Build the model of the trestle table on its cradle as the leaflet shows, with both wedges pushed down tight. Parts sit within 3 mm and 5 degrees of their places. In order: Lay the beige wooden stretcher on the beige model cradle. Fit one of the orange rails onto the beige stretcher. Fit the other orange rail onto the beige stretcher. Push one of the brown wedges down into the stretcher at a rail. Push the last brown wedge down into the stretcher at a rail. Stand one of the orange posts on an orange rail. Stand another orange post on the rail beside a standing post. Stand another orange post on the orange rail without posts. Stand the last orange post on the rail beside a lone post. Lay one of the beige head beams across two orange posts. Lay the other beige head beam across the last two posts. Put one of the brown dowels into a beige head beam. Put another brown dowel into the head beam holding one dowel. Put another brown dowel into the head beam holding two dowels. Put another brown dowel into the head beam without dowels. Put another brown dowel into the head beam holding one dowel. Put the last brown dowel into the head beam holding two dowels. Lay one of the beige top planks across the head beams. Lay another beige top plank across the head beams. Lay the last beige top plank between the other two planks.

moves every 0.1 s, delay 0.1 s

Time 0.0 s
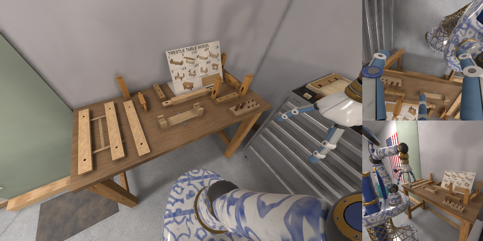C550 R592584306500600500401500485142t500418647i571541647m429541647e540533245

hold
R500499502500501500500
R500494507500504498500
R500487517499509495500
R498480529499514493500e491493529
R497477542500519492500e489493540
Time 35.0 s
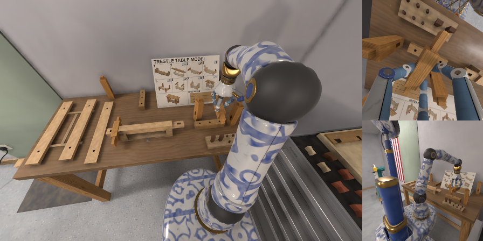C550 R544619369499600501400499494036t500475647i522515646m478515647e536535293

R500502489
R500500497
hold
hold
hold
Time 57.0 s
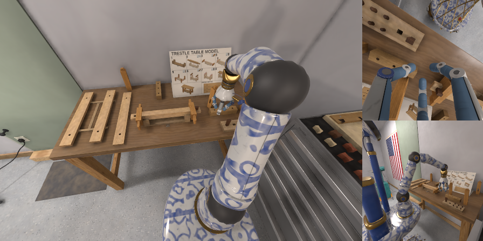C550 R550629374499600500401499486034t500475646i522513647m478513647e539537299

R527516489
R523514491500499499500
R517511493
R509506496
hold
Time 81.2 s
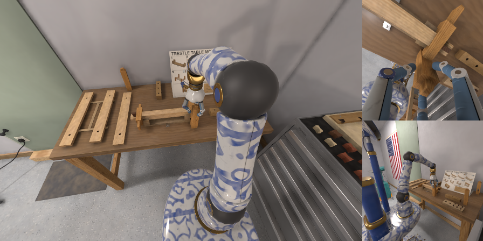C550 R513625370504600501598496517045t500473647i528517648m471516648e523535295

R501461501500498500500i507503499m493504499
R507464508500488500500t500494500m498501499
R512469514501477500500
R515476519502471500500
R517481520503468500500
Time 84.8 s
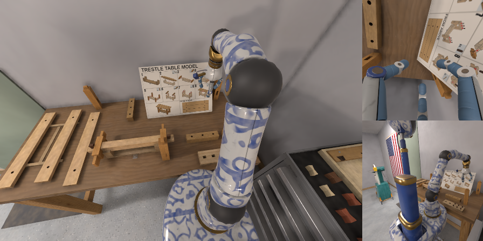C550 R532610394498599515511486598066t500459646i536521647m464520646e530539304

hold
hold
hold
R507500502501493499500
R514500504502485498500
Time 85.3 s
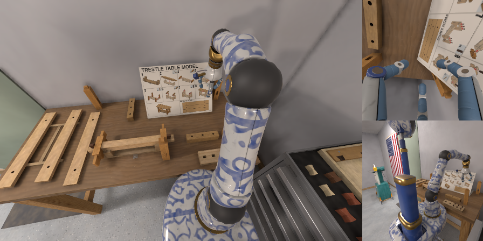C550 R532610394498599515509485598066t500459646i536521647m464520646e531539304

R521499506503479497500
R525499509504473496500
R526499511504470496500
R525499513505468495500
R523499515505468494500
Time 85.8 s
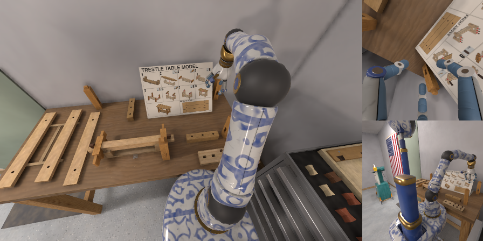C550 R545610399496598520462480590066t500459646i536521647m464520646e536540305

R520499517505469493500
R517499519506469493500
R515499520506469493500
R513499522506469492500
R510499524506469492500
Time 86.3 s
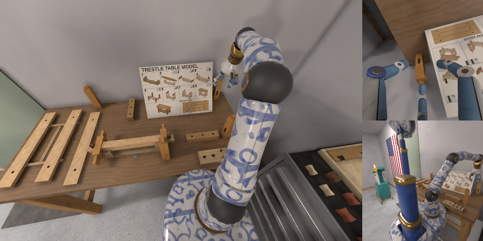C550 R554609410493596527415480549066t500459646i536521647m464520646e543545312

R507499525506469491500
R506499527507469491500
R503499527507471491500
R501500526506475492500
R499500520505481493500
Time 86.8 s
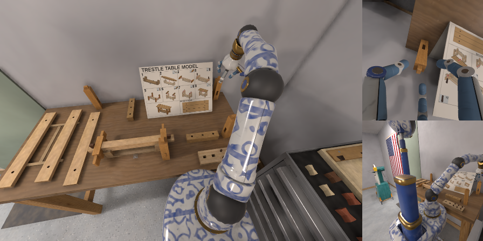C550 R558608424491594534401494492066t500459646i536521647m464520646e549554322

R499500514504487495500
R500499506502494498500
R500500502
hold
hold
R499508502
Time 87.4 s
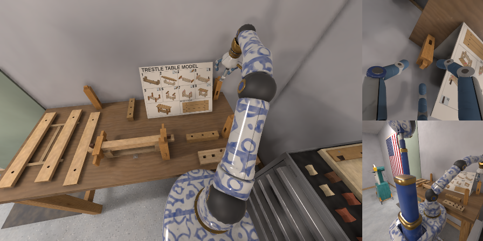C550 R557608429491593536403500476066t500459646i536521647m464520646e550560327

R499518504
R499525506
R499526506
R499522506
R499516504
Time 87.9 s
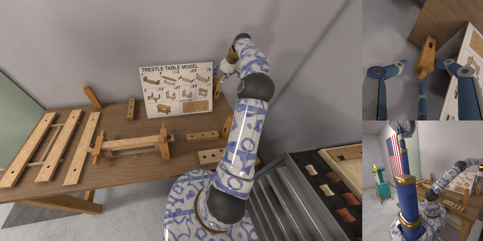C550 R557618432491593536403500476066t500459646i536521647m464520646e551562329

R499509502
hold
hold
hold
hold
Rt500510500i492495499m510495500
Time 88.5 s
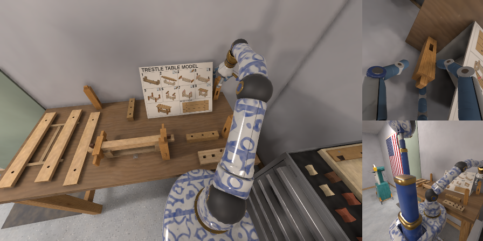C550 R557623433491593536403500476066t500459646i536521647m464520646e551563330

Rt500512501i490494500m509495501
Rt500512501i491494500m509495501
Rt500513500i491495500m508495500
Rt500511500
Rt500507499i491495499m511495498
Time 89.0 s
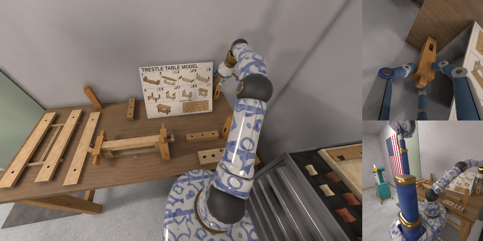C550 R556623433491593536403500476039t500476647i526514647m473514648e551563330

Rt500507498i488495497m513495497
Rt500508497i487494497m514495496
Rt500511496i485494495m516495494
Rt500512495i484494494
Rt500513494m517495494
hold
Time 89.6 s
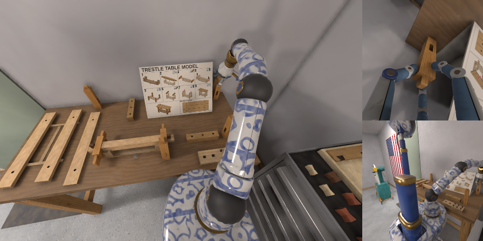C550 R557623433491593536403500476035t500481647i525515648m475514648e551563330

hold
hold
hold
R500500501
hold
hold
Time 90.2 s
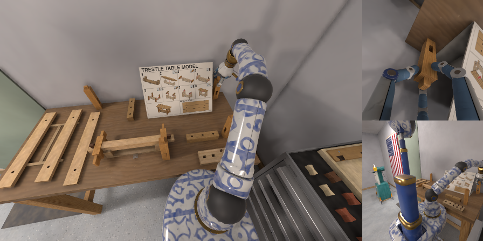C550 R556623433491593536403499476033t500484645i525515648m475515648e551563330

hold
R501490497
R501479492
R502469481t500493503i496498499m503497499
R503463471t500486505i494498498m504495498
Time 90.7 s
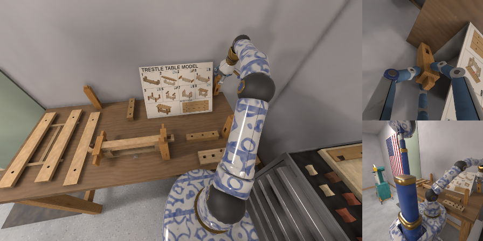C550 R557617430491593536403500476029t500487644i524513647m477515648e551561328

R504458465t500482506i491498497m506494496
R503458462t500494502i488498496m509495496
R496467458499501501500t500505498i486498495m512497495
R488480456499502501500t500509497i485498494m514501495
R480498460499503500500
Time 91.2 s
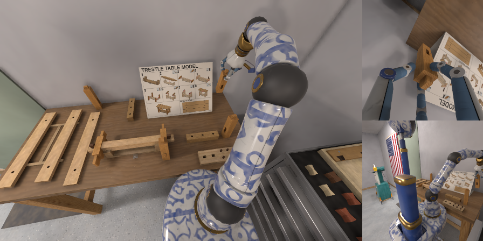C550 R556597410491592537403499478034t500476648i523512647m476509646e548544309

R474514466499504500500
R473523471499504501500
R475523475499503501500t500501500i497500500m505503501
R480518482499502500500i495501501m507504502
R486512488499502500500i493501500m509505501
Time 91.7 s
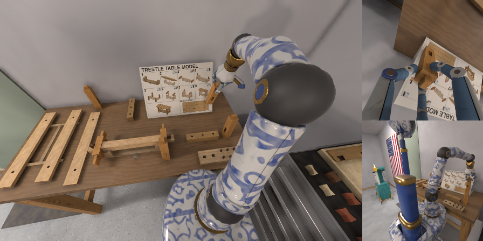C550 R543606393493593537401499484033t500480647i524513647m476513647e539534291

R494505494i489500499m512501499
R499500498i486498496m513497495
Ri485497495m510494496
R500500500
hold
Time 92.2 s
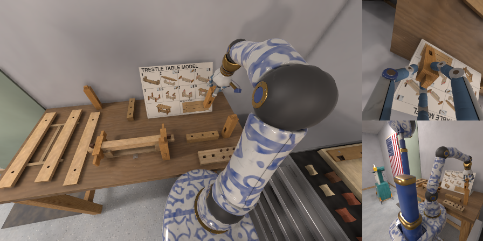C550 R541608391494593537401499486033t500481647i524513648m476515649e537533288

B498503500
B494509500
B489517501
B484523501
B481527501
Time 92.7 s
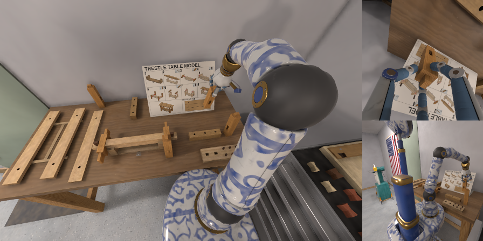C550 R541609391494593537401499485033t500481647i523513648m476513649e538534289

B478531502
B476534502
B475535501
B476535501
B477534502
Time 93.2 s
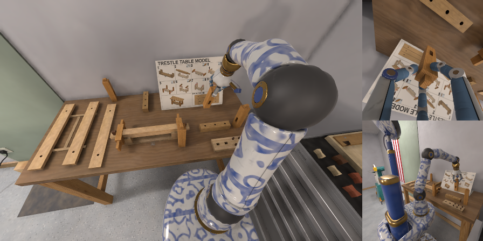C550 R541609391494593537401499485033t500481647i523513648m476513649e539533290

B479531502
B481526501
B485521501
B490515501
B495508500
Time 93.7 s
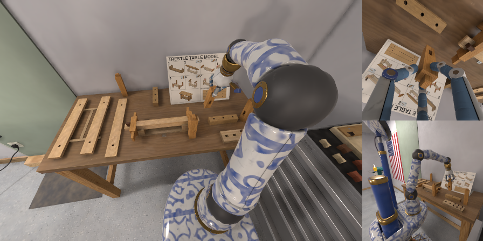C550 R541608391494593537401499486033t500481647i523513648m476513649e538533289

hold
hold
hold
hold
R489502506
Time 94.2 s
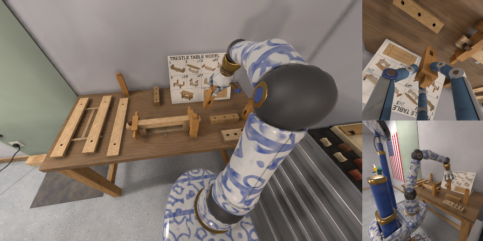C550 R541609391494593537401499485033t500481647i523513648m476513649e537533288

R477506514
R464509523
R454512528
R449513529
R450512523
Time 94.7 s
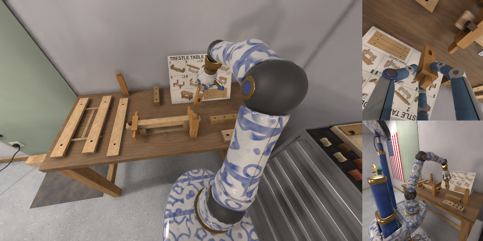C550 R523613401494593536401499485033t500481647i523513648m476513649e536537298

R460508504
R472506487501500500500
R485507483
R495511489
R500508495
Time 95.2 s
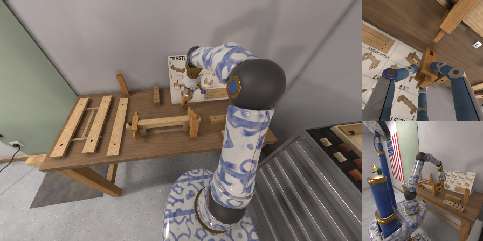C550 R507619400494593537401500486033t500481647i523513648m476513649e531538302

hold
hold
hold
hold
hold
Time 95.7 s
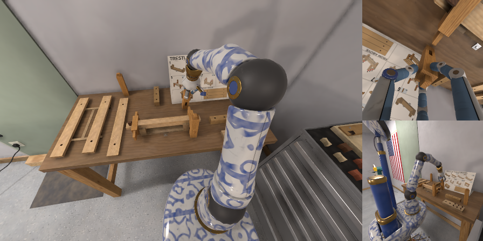C550 R507620399494593537401499486033t500481647i523513648m476513649e531538301

hold
R500500499
hold
R500499499
hold
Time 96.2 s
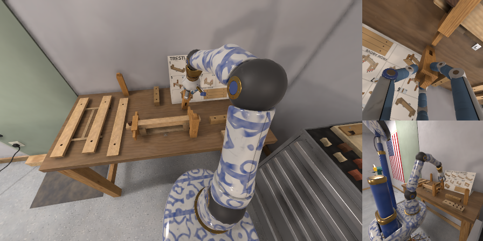C550 R507620399494593537401499486033t500481647i523513648m476513649e531538301

hold
R502499502493500497500
R503498503487501494500
R503498503486501494500
R503498501488500495500
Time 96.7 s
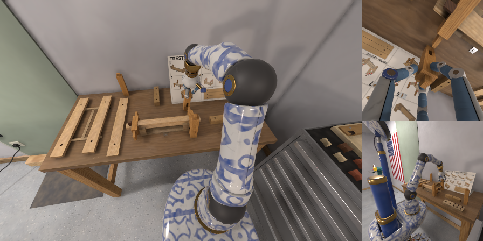C550 R508620399500597525401503486033t500481647i523513648m476513649e530540306

R502499501493500497500
hold
hold
hold
R500500500
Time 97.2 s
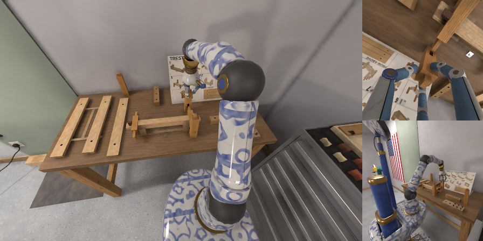C550 R509620400503599516401505486033t500481647i523513648m476513649e529544313

R500502499
R500503498
R500504497499500500500
R500504497
R501503497
